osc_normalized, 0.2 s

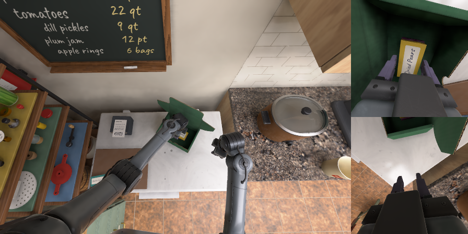R 362 -186 1055, 1 5 -100, 93 -37 0, 36. L 470 15 906, 0 0 -100, -92 38 0, 67. Base. Camera 216 7 1828, 36 4 -93, 12 -99 0

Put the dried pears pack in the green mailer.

[0.000, 0.000, 0.000, 0.000, 0.000, 0.000, 0.24, 0.000, 0.000, 0.000, 0.000, 0.000, 0.000, -0.46, 0.000, 0.000, 0.000]
